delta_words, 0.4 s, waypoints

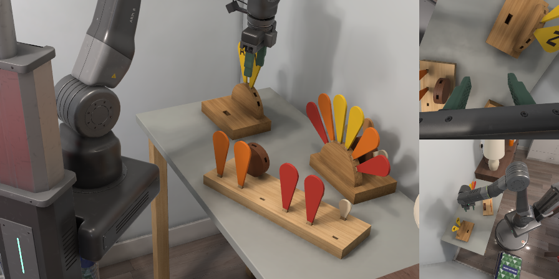R 128 685 1548, -6 99 12, 50 -8 86, 58. Base. Camera 934, 1 51 86, 100 -1 0

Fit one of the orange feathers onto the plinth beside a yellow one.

R left 13 down 24 near 93 tipnear 4 cw 39 tipleft 4 B500500500
